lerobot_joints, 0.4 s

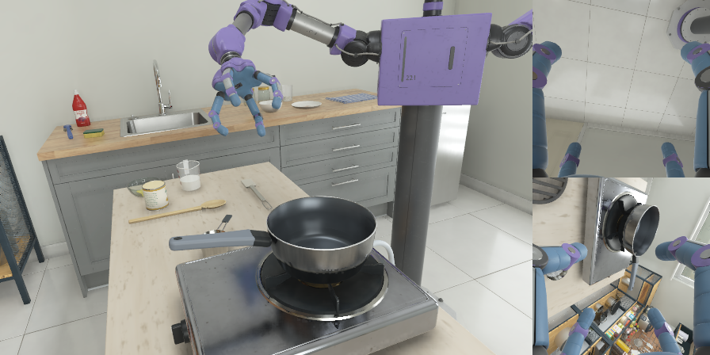R joints -17 118 92 -24 37 139, 689 -491 329, 68 42 -60, 71 -18 69, 126, tips 0 -73 179, 73 0 179, 0 73 179, -73 0 179. L joints 4 125 77 -101 126 -145, 433 662 481, 0 0 -100, 0 -100 0, 195, tips 0 110 179, 110 0 179, 0 -110 179, -110 0 179. Camera 1552 -206 531, -89 -26 -38, -26 97 -6
{"right_j1.pos": -16.9, "right_j2.pos": 118.2, "right_j3.pos": 92.1, "right_j4.pos": -23.6, "right_j5.pos": 37.3, "right_j6.pos": 139.4, "right_grip.pos": 64, "right_thumb_x.pos": 0.0, "right_thumb_y.pos": -72.7, "right_thumb_z.pos": 178.7, "right_index_x.pos": 72.7, "right_index_y.pos": 0.0, "right_index_z.pos": 178.7, "right_middle_x.pos": 0.0, "right_middle_y.pos": 72.7, "right_middle_z.pos": 178.7, "right_ring_x.pos": -72.6, "right_ring_y.pos": 0.0, "right_ring_z.pos": 178.7, "left_j1.pos": 4.1, "left_j2.pos": 124.9, "left_j3.pos": 77.3, "left_j4.pos": -101.2, "left_j5.pos": 126.5, "left_j6.pos": -145.4, "left_grip.pos": 100, "left_thumb_x.pos": 0.0, "left_thumb_y.pos": 109.8, "left_thumb_z.pos": 178.8, "left_index_x.pos": 109.9, "left_index_y.pos": 0.0, "left_index_z.pos": 178.8, "left_middle_x.pos": 0.0, "left_middle_y.pos": -109.9, "left_middle_z.pos": 178.8, "left_ring_x.pos": -109.9, "left_ring_y.pos": 0.0, "left_ring_z.pos": 178.8}

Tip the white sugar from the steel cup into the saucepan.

{"right_j1.pos": -17.2, "right_j2.pos": 111.1, "right_j3.pos": 100.0, "right_j4.pos": -15.3, "right_j5.pos": 14.5, "right_j6.pos": 149.7, "right_grip.pos": 65, "right_thumb_x.pos": 0.0, "right_thumb_y.pos": -72.6, "right_thumb_z.pos": 178.7, "right_index_x.pos": 73.0, "right_index_y.pos": 0.0, "right_index_z.pos": 178.7, "right_middle_x.pos": 0.0, "right_middle_y.pos": 73.0, "right_middle_z.pos": 178.7, "right_ring_x.pos": -73.0, "right_ring_y.pos": 0.0, "right_ring_z.pos": 178.7, "left_j1.pos": 4.1, "left_j2.pos": 124.9, "left_j3.pos": 77.3, "left_j4.pos": -101.2, "left_j5.pos": 126.5, "left_j6.pos": -145.3, "left_grip.pos": 100, "left_thumb_x.pos": 0.0, "left_thumb_y.pos": 109.8, "left_thumb_z.pos": 178.8, "left_index_x.pos": 109.9, "left_index_y.pos": 0.0, "left_index_z.pos": 178.8, "left_middle_x.pos": 0.0, "left_middle_y.pos": -109.9, "left_middle_z.pos": 178.8, "left_ring_x.pos": -109.9, "left_ring_y.pos": 0.0, "left_ring_z.pos": 178.8}
